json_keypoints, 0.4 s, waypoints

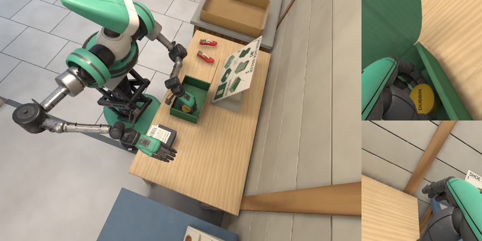R 555 -330 1021, 48 20 -85, 87 0 49, 96, tips 15 -12 123, 21 106 124, 4 106 125, -13 107 122, -28 104 102. L 517 -13 852, -1 0 -100, -99 -13 1, 46, tips 15 -15 124, 21 -76 125, 4 -77 125, -12 -71 122, -27 -73 109. Base. Camera 678 -530 1840, -14 40 -91, 87 48 8
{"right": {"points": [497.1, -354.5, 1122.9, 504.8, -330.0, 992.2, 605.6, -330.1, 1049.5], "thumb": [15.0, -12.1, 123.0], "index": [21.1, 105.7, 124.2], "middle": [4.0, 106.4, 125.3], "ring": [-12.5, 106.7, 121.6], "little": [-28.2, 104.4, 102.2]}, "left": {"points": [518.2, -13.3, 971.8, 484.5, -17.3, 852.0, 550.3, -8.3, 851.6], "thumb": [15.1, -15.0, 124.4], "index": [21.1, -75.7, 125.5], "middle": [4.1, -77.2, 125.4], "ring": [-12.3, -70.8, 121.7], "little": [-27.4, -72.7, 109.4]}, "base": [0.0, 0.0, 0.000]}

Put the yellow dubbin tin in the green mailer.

{"right": {"points": [496.9, -354.3, 1122.8, 504.9, -330.2, 992.0, 605.6, -330.0, 1049.6], "thumb": [14.9, -12.0, 123.1], "index": [21.1, 105.6, 124.3], "middle": [3.9, 106.3, 125.3], "ring": [-12.6, 106.7, 121.6], "little": [-28.2, 104.3, 102.2]}, "left": {"points": [518.5, -12.9, 943.3, 491.5, -16.3, 823.5, 543.0, -9.0, 823.0], "thumb": [15.6, -22.5, 123.9], "index": [20.6, -71.7, 125.0], "middle": [4.1, -73.2, 124.4], "ring": [-12.4, -70.7, 121.7], "little": [-27.3, -73.1, 109.4]}, "base": [0.0, -0.3, 0.000]}
